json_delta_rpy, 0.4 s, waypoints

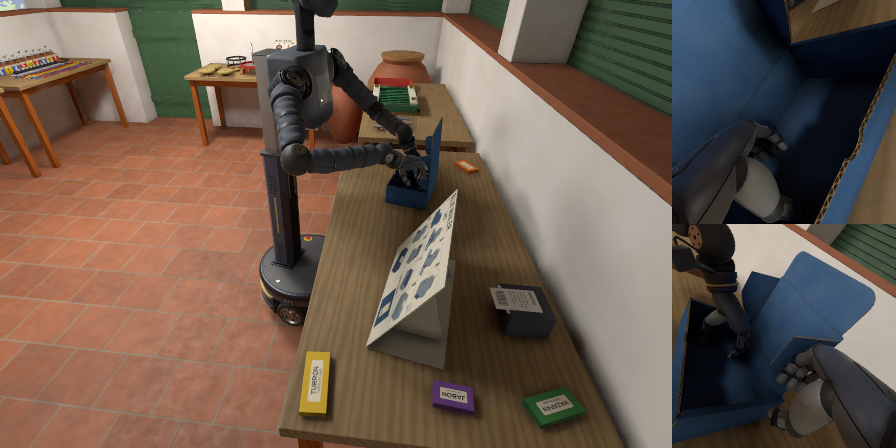R 526 -130 135, 22 27 -94, 59 73 35, 30, tips 14 24 124, 21 70 125, 3 68 125, -12 70 122, -27 73 109. L 514 62 17, 1 0 -100, -84 54 0, 63, tips 14 -7 124, 21 -86 125, 3 -85 125, -13 -86 122, -28 -89 109. Base. Camera 666 -1380 780, -28 77 -57, 94 34 0

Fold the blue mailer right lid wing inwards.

{"right": {"position": {"x": 21.3, "y": 35.3, "z": 12.0}, "rotation": {"roll": -2.0, "pitch": 1.2, "yaw": -7.3}, "grip": 0.32, "thumb": {"thumb_x": 0.1, "thumb_y": -0.1, "thumb_z": 0.0}, "index": {"index_x": 0.3, "index_y": -0.2, "index_z": 0.0}, "middle": {"middle_x": 0.5, "middle_y": 2.2, "middle_z": 1.0}, "ring": {"ring_x": 0.0, "ring_y": -0.1, "ring_z": 0.0}, "little": {"little_x": 0.0, "little_y": -0.2, "little_z": 0.0}}, "left": {"position": {"x": -0.5, "y": 1.2, "z": -11.6}, "rotation": {"roll": 0.1, "pitch": 0.5, "yaw": 0.2}, "grip": 0.63, "thumb": {"thumb_x": 2.2, "thumb_y": -5.8, "thumb_z": 0.1}, "index": {"index_x": 0.7, "index_y": -0.8, "index_z": 0.1}, "middle": {"middle_x": -0.1, "middle_y": -6.3, "middle_z": 2.0}, "ring": {"ring_x": -0.2, "ring_y": 0.1, "ring_z": -0.2}, "little": {"little_x": -0.1, "little_y": 0.0, "little_z": 0.2}}}
